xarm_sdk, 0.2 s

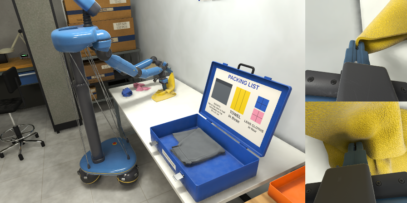R 663 23 26, 14 2 -99, 15 -99 0, 3. L 780 96 170, 70 -36 -61, -55 28 -79, 4. Base. Camera -168 -1780 850, 32 84 -43, 92 -39 -7
right.set_servo_cartesian([662.9, 23.1, 26.1, 179.7, -8.3, 8.6])
right.set_gripper_position(28)
left.set_servo_cartesian([779.7, 96.5, 170.0, -127.8, -0.1, -117.3])
left.set_gripper_position(39)
base.move(0.0, 0.0, 0.0)

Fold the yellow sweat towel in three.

right.set_servo_cartesian([661.7, 16.6, 40.4, 178.0, -10.7, 12.1])
right.set_gripper_position(0)
left.set_servo_cartesian([775.8, 99.8, 179.4, -127.3, 0.1, -115.5])
left.set_gripper_position(41)
base.move(0.0, 0.1, 0.0)
